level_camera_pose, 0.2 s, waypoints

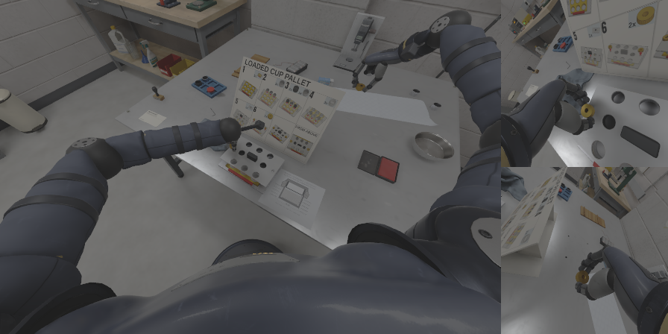R 407 373 573, 0 100 0, -60 0 80, 23, tips 15 28 124, 23 65 125, 6 66 125, -10 42 56, -22 41 51. L -75 554 443, 1 100 0, 28 0 -96, 32, tips 15 -23 124, 24 -70 125, 6 -70 125, -10 -41 59, -22 -40 54. Base. Camera 1357, 0 86 51, 100 0 0
R602593393500600500440500580023t500500500i500500500m500500500r500500500l500500500 L481639361501600500528500404032t500500500i500500500m500500500r500500500l500500500 B500500500

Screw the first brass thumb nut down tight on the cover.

R602593393500600500440500580008t499511497i499495498m500495498r500499500l501499501 L481639361500600500567500426026t500495500i500503501m501505500r500501507l501501506
